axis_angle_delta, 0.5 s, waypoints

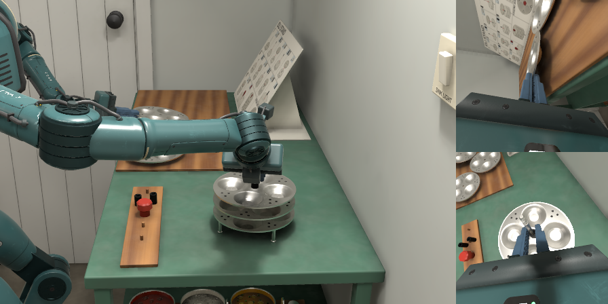R 613 -247 116, 26 66 -70, 93 -35 1, 14. L 418 355 47, 93 29 -24, -24 -6 -97, 3. Base. Camera 305 -1276 628, 22 89 -40, 97 -23 2

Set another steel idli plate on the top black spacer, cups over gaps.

right position: 0.0 0.0 -0.2; gripper: 3.2
left position: 0.0 -0.1 2.1; rotation: 0.27 -0.96 0.00 5.6; gripper: 0.0
base: 0.0 0.0 0.0
